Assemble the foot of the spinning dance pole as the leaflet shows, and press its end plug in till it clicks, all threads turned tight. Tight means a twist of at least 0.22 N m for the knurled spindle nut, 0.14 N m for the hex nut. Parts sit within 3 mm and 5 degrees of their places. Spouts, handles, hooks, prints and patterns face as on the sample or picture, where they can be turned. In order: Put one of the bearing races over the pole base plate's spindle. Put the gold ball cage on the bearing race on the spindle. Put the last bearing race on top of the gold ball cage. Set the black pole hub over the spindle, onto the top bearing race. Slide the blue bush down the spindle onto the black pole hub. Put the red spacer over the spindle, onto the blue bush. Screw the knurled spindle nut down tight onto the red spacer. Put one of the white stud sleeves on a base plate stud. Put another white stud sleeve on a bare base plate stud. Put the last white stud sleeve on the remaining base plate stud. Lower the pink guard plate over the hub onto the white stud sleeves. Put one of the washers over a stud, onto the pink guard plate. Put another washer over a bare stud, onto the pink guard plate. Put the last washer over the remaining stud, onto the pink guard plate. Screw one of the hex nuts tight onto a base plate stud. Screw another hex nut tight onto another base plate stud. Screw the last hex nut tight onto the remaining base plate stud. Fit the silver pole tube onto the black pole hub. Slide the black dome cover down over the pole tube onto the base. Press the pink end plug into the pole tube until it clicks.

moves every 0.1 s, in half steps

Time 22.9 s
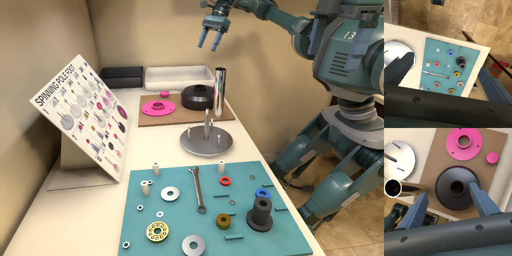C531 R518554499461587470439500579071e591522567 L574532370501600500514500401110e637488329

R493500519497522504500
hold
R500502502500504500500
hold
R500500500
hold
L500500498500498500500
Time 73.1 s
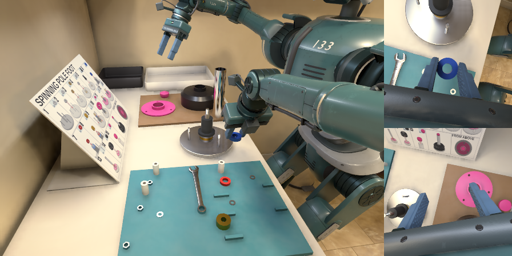C531 R478554466459587471443500582071e553522534 L533589391488587548597500524033e558526293

L451462593500478500500
L451462593500478500500
L451462593502478500500
L451466589502478500500
L457476582500480502500e462472589
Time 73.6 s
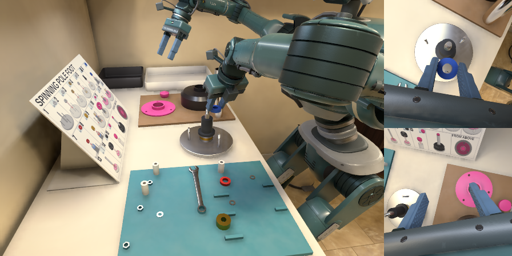C531 R478554466459587471443500582071e553522534 L520579415479587545591500542033e541517317

L471502558500486502500e474486565
L485526530e482508534
L495526507502498500500e493510509
Le498504500
hold
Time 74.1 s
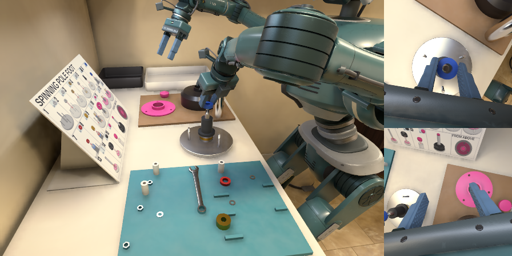C531 R478554465459586471443500582071e553522534 L515582423476587544588500548033e536516327

hold
L500512498
L500526498
L500538500
L500544502
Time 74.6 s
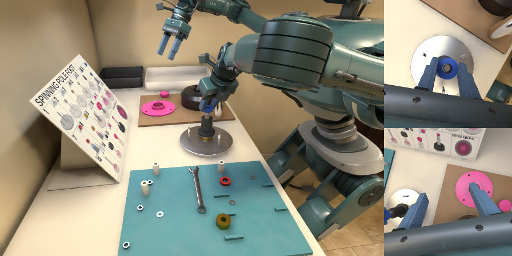C531 R478554466459586471443500582071e553522534 L515586422476587544588500548033e536519327

L500538500
L500528500
L500514500
L500506500
hold
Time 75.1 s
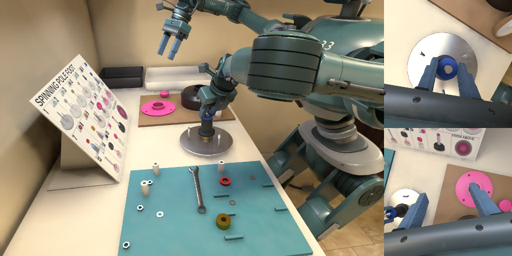C531 R478554466459586471443500582071e553522534 L515592423476587544588500548033e534522328

hold
L500502500500500500511
hold
hold
hold
L503492492
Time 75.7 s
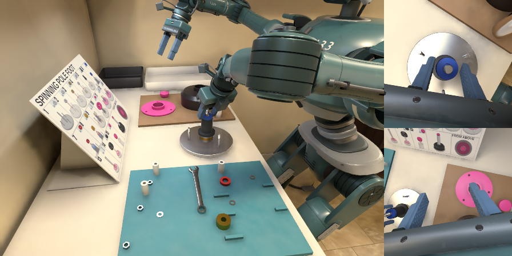C531 R478554466459586471443500582071e553522534 L515592423476587544588500548044e534523328

L509478481
L513478457500496500500e522478461
L515494430500494500500
L516512409500492500500
L518524402500492500500
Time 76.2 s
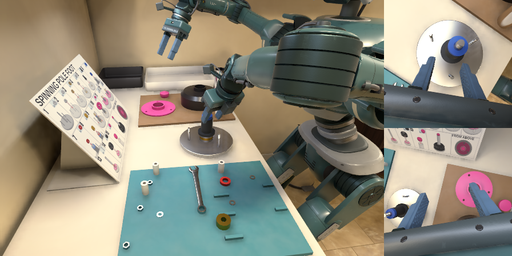C531 R478554466459586471443500582071e553522534 L519590409474586543586500551044e541521315

L518530402500490498500e556518416
L517532404500490498500e563516421
L518532402498490500500
L518530402498490500500
L517534406498490500500
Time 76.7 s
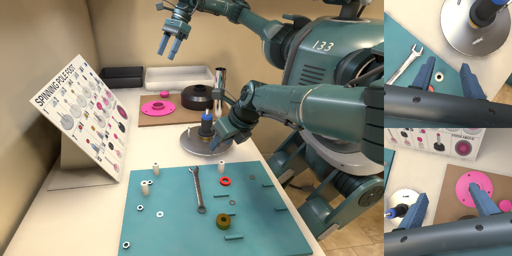C531 R478554466459586471443500582071e553522534 L523598384470587540581500559044e558526293

L514540411500492500500e583528438
L511544431500494500500
L506544462500496500500
L502534486
L500516498
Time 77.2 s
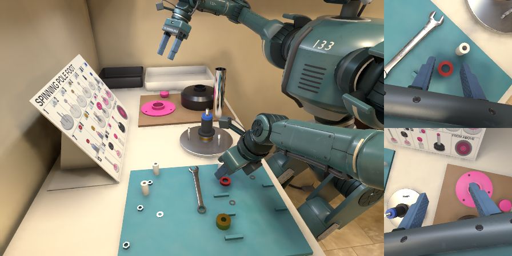C531 R478554466459586471443500582071e553522534 L526608369469586539578500563044e571533284

L500504500
hold
hold
L500512500
L500526500
L500528500
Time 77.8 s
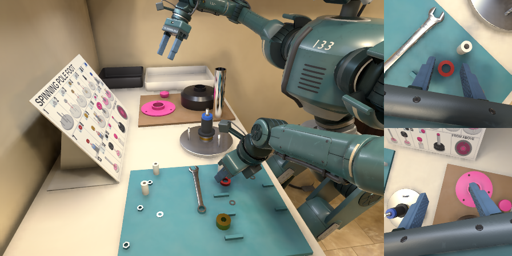C531 R478554466459586471443500582071e553522534 L526611369469587539578500563044e570535284

L500520500
L500510500
hold
hold
L500500500500500500460
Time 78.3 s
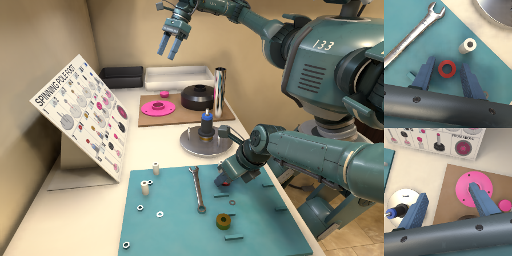C531 R478554466459586471443500582071e553522534 L526614369469587539578500563044e570537285

L500500500500500500460
L500500500500500500463
hold
hold
hold
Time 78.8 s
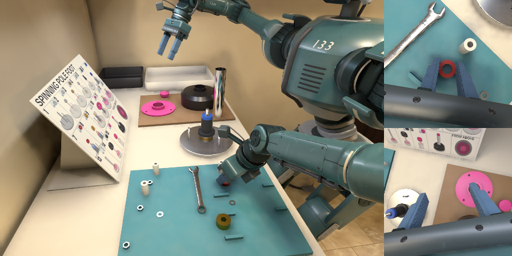C531 R478554466459586471443500582071e553522534 L526614369469587539578500563028e570537285

L500480500e502482500
L499458504
L497434520500498500500
L492424539498496500500
L488428563498494500500e443454542
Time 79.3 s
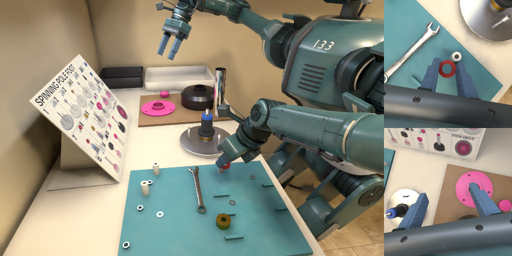C531 R478554465459586471443500582071e553522534 L525600375468587538577501564028e568530286

L483442580500492500500e424456559
L482452588502492500500e420462572
L481454592502492500500e422466581
L481454592500492500500e430466586
L481454592500490500500e439466590
